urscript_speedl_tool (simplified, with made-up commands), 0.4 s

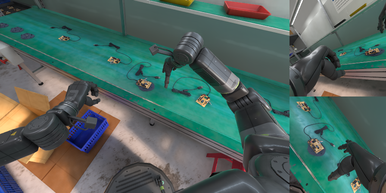R 122 395 407, -6 99 -12, 7 12 99, 96, tips 15 -12 123, 21 106 124, 4 154 102, -13 107 122, -28 104 102. L -181 385 297, 19 78 59, 3 60 -80, 8, tips 18 -13 124, 20 -34 105, 5 -38 105, -9 -33 67, -19 -33 63. Camera 510, 4 81 59, 100 -5 0

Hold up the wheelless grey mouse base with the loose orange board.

right: speedl(in_tool([0.201, 0.071, 0.059, 0.15, 0.12, 0.59]), a=5)
right: rq_move(0)
right: set_thumb([0.000, 0.000, 0.000])
right: set_index([0.000, 0.000, 0.000])
right: set_middle([0.000, 0.000, 0.000])
right: set_ring([0.000, 0.000, 0.000])
right: set_little([0.000, 0.000, 0.000])
left: speedl(in_tool([0.023, 0.053, 0.049, 0.57, 0.28, 0.31]), a=5)
left: rq_move(233)
left: set_thumb([0.000, 0.000, 0.000])
left: set_index([0.000, 0.000, 0.000])
left: set_middle([0.000, 0.000, 0.000])
left: set_ring([0.000, 0.000, 0.000])
left: set_little([0.000, 0.000, 0.000])
